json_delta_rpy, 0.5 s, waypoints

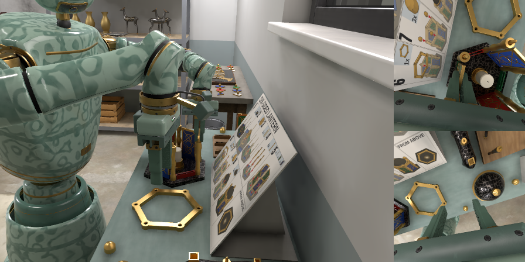R 539 -333 222, 1 0 -100, 3 -100 0, 52. L 531 59 122, 5 -30 -95, -99 -17 0, 4. Base. Camera 709 -824 516, -19 91 -38, 98 22 3

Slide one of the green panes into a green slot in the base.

{"right": {"position": {"x": 0.1, "y": 0.0, "z": 0.0}}, "left": {"position": {"x": 0.1, "y": 0.5, "z": -18.6}, "rotation": {"roll": -0.1, "pitch": 0.0, "yaw": 0.0}, "grip": 0.00}}
